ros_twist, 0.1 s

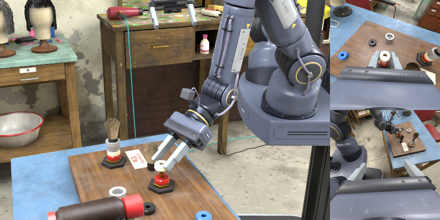R 396 -16 332, -20 75 -63, 97 23 -4, 110. L 426 443 100, 62 52 -59, 65 -76 0, 33. Base. Camera 407 1296 587, 1 -92 -39, -100 -1 0

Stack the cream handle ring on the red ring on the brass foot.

right_twist: {linear: {x: 0.000, y: 0.000, z: 0.000}, angular: {x: 0.00, y: 0.00, z: 0.00}}
right_gripper: {position: 0.110}
left_twist: {linear: {x: 0.003, y: -0.003, z: -0.023}, angular: {x: 0.00, y: 0.00, z: 0.00}}
left_gripper: {position: 0.022}
cmd_vel: {linear: {x: 0.000, y: 0.000}, angular: {z: 0.00}}
